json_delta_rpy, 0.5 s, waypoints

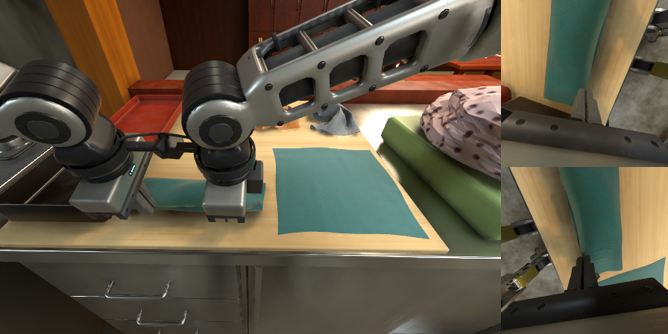R 356 27 31, 24 -1 -97, 97 -3 24, 2. L 361 179 31, 24 -1 -97, -97 3 -24, 2. Base. Head 0 40. Camera 125 0 315, 77 0 -64, 0 -100 0

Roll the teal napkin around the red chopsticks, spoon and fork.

{"right": {"position": {"x": -1.5, "y": -0.1, "z": -6.6}, "grip": 0.03}, "left": {"position": {"x": -1.7, "y": -0.1, "z": -6.3}, "grip": 0.03}, "base": {"forward": 0.2, "left": 0.0, "turn_left": 0.0}}
